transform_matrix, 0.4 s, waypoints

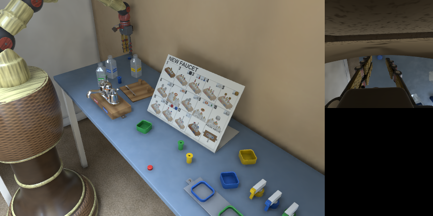R 796 213 63, 3 -1 -100, -3 -100 1, 42. Base. Camera -114 -1239 809, 52 62 -59, 77 -64 0
matrix: 0.999 -0.032 0.031 0.796 -0.032 -0.999 -0.007 0.213 0.031 0.006 -0.999 0.063; gripper: 0.042
base: 0.000 0.000 0.000

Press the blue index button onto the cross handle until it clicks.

matrix: 0.999 -0.031 0.038 0.797 -0.031 -1.000 -0.004 0.213 0.038 0.003 -0.999 0.045
